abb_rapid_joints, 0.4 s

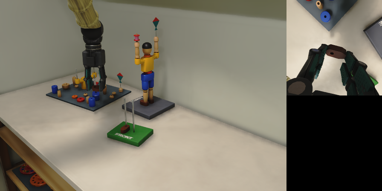R joints 139 26 14 103 -41 -51 3, 730 -305 142, -7 -2 -100, 37 -93 -1, 42. Torso joints 580. Base. Camera -173 -1106 598, 78 49 -39, 52 -85 -3
MoveAbsJ [139.3,25.5,14.4,102.9,-40.6,-50.7,3.3], vmax, fine, tool0;
g_MoveTo 42.2;
Set_torso [580.1];
Set_base [0.0,0.0,0.0];

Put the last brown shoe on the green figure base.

MoveAbsJ [143.4,26.5,6.1,102.1,-31.3,-53.3,21.0], vmax, fine, tool0;
g_MoveTo 33.4;
Set_torso [581.3];
Set_base [-0.1,0.0,0.0];
